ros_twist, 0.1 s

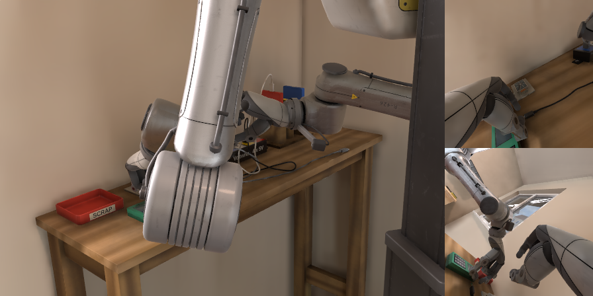R 415 229 143, 21 82 -53, -20 57 80, 15, tips 15 29 134, 16 72 136, 7 47 81, -11 43 71. L 416 355 22, 15 -15 -98, -85 -53 -5, 5, tips 17 -35 122, 19 -65 124, 6 -47 80, -11 -43 72. Base. Camera -574 415 449, 93 -18 -31, -21 -98 -4

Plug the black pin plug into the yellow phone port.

right_twist: {linear: {x: 0.000, y: 0.000, z: 0.000}, angular: {x: 0.00, y: 0.00, z: 0.00}}
right_gripper: {position: 0.015}
right_thumb: {thumb_x: 0.000, thumb_y: 0.000, thumb_z: 0.000}
right_index: {index_x: 0.000, index_y: 0.000, index_z: 0.000}
right_middle: {middle_x: 0.000, middle_y: 0.000, middle_z: 0.000}
right_ring: {ring_x: 0.000, ring_y: 0.000, ring_z: 0.000}
left_twist: {linear: {x: 0.001, y: -0.020, z: -0.058}, angular: {x: 0.00, y: 0.00, z: 0.00}}
left_gripper: {position: 0.005}
left_thumb: {thumb_x: 0.000, thumb_y: 0.000, thumb_z: 0.000}
left_index: {index_x: 0.000, index_y: 0.000, index_z: 0.000}
left_middle: {middle_x: 0.000, middle_y: 0.000, middle_z: 0.000}
left_ring: {ring_x: 0.000, ring_y: 0.000, ring_z: 0.000}
cmd_vel: {linear: {x: 0.000, y: 0.000}, angular: {z: 0.00}}
